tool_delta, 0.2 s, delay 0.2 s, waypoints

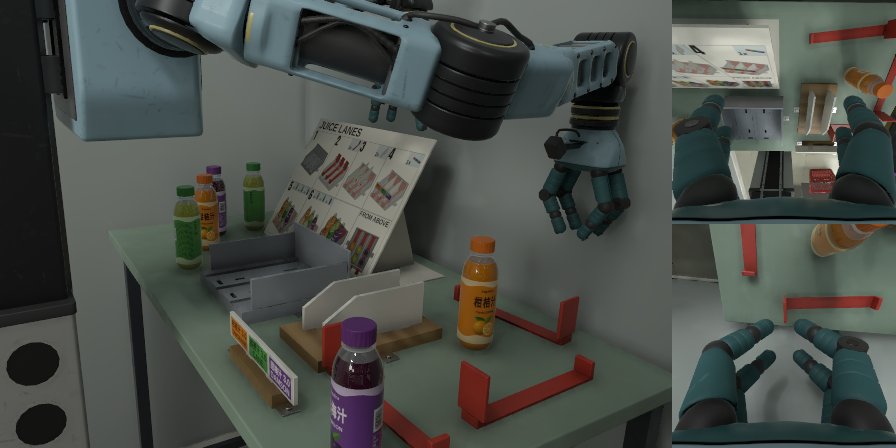R 341 214 776, 0 100 0, -58 0 81, 18, tips 19 -17 131, 19 17 131, -19 17 131, -19 -17 131. L 115 90 968, 0 100 0, 50 0 -86, 112, tips 19 66 131, 19 -66 131, -19 -66 131, -19 66 131. Base. Camera 397, 0 27 96, 100 -1 0

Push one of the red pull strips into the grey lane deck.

R497502587500500501499t500500500i500499499m500499499r500500499 L501500500500500500500 B500500500
